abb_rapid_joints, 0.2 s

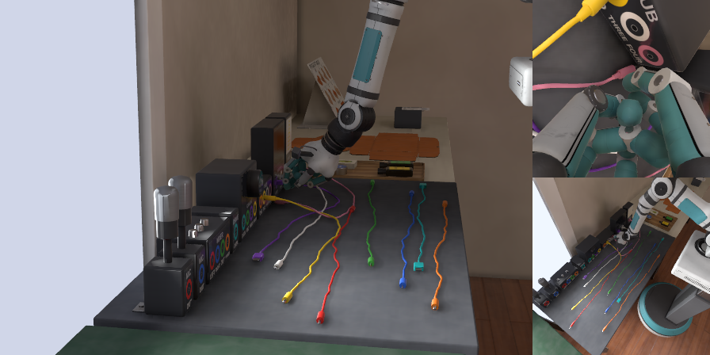R joints -5 60 106 34 -29 60, 675 -12 50, 62 -22 -76, -10 -98 20, 16, tips 0 14 125, 15 -5 146, 9 13 146, 15 -11 103, 22 8 80. Torso joints 813. Base. Camera 359 1984 519, 19 -96 -21, -98 -19 0
MoveAbsJ [-5.1,59.7,106.3,34.2,-28.6,60.4], vmax, fine, tool0;
g_MoveTo 15.8;
Set_thumb [0.0,13.8,125.1];
Set_index [15.5,-5.2,146.5];
Set_middle [9.0,12.7,146.1];
Set_ring [14.9,-10.6,103.0];
Set_little [21.9,8.2,80.0];
Set_torso [812.7];
Set_base [0.0,0.0,0.0];

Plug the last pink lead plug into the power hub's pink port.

MoveAbsJ [-6.5,59.6,106.2,41.3,-29.2,58.0], vmax, fine, tool0;
g_MoveTo 26.8;
Set_thumb [0.0,27.7,100.4];
Set_index [15.3,-5.7,146.6];
Set_middle [8.7,12.9,146.4];
Set_ring [11.9,-16.6,92.9];
Set_little [19.9,6.4,93.8];
Set_base [-0.1,0.0,0.0];
